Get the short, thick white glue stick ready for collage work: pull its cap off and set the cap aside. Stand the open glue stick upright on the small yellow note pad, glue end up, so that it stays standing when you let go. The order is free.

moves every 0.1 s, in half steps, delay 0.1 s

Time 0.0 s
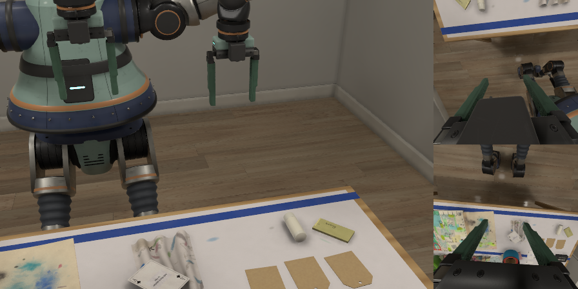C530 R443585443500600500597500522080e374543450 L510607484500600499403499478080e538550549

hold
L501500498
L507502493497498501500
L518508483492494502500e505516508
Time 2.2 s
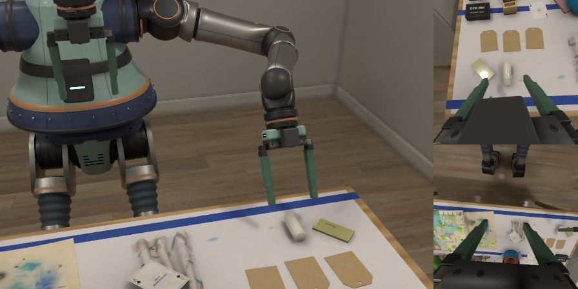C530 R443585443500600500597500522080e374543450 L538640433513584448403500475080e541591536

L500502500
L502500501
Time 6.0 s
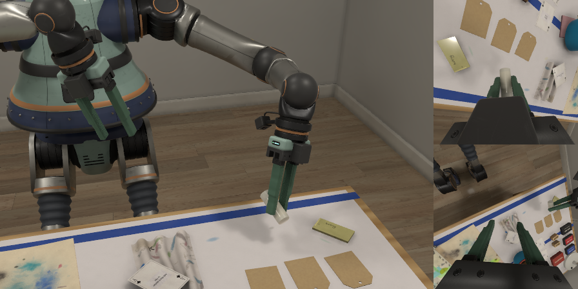C530 R458603434534593511590471467050e368560443 L526638425478592467433461437024e534598514

R527526484512532481500 L458490495513480527500
R524526484512532481500 L456490495512480529500
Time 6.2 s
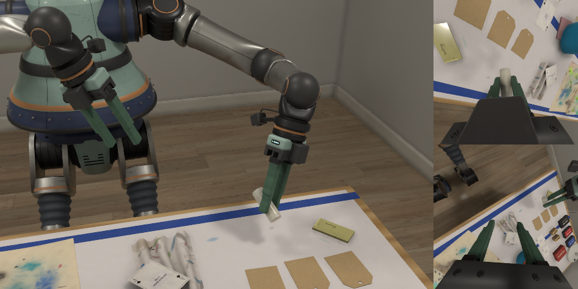C530 R461606432542590511583467455050e366563442 L521637424471591470442458430024e532599512

R524524484510530480500 L453490496511478528500
R523522486510530480500 L450492497511480528500
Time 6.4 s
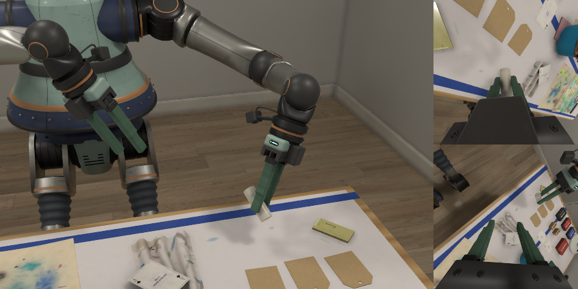C530 R463609431549587509575464444050e364566442 L517636423463588471452456424024e532600511

R523520486512532481500 L447492495512480529500
R524518489512530481500 L445492494512480529500e494508494
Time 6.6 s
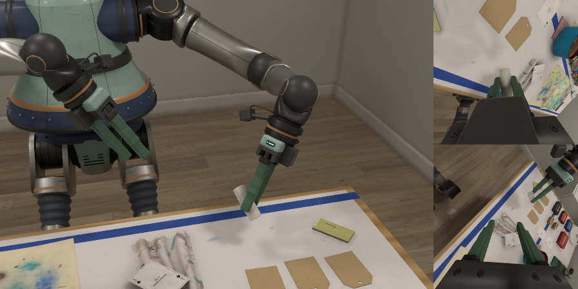C530 R466612429556582506565461434050e362569441 L511635423456585472463454419024e530601510

R522518488510530480500 L442494494512480529500
R521518490510532480500 L441494496511480528500
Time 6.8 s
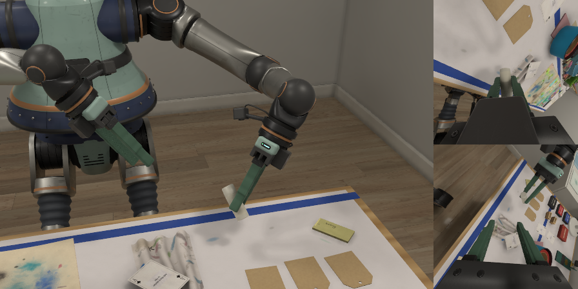C530 R469613428562578503554460426050e361572441 L505634422449582473474455414024e530602509

R520516491512532481500e487510499 L437496495511480528500
R518512490512530481500e491506499 L435498494512480529500
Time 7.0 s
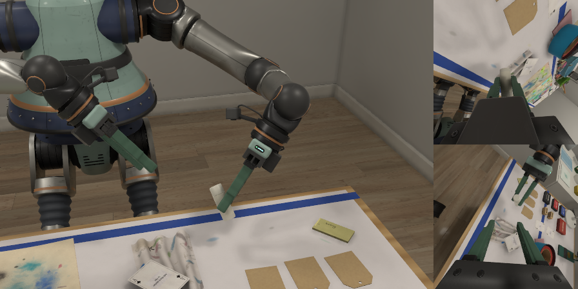C530 R471615427568573498541460418050e359573441 L498633422443577472486457411024e529604510

R516512489509528482500 L436500493512482526500
R514512492510526485500 L442500494509484523500
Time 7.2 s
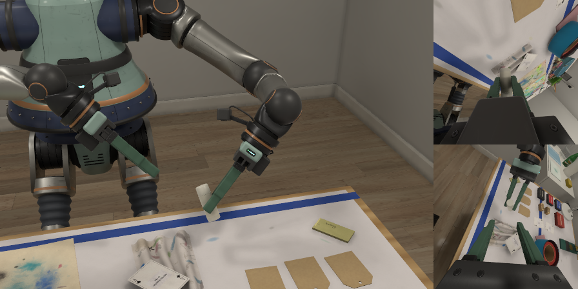C530 R473617426572569494529462412050e358574441 L491633421437572471497460408024e527607509

R511506498506518490500 L457498497506488516500
R506504499504512493500 L473500497505492510500
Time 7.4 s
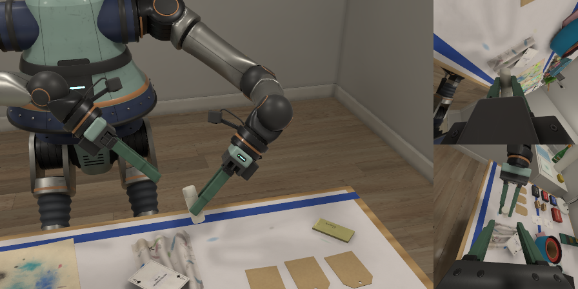C530 R475618425575565489519463409050e358575441 L485633420433568470505463407024e526609510

R503500499 L489500498501496506500
hold
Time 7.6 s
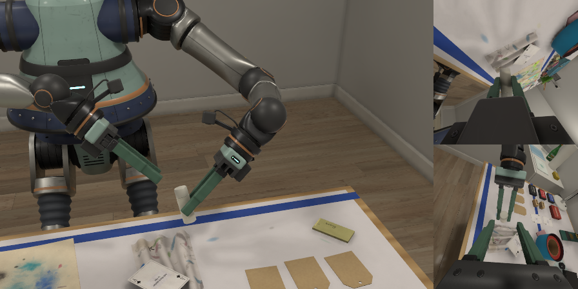C530 R475618425576564488515464408050e358575441 L483633420432566469508465407024e526609510

hold
L500500500
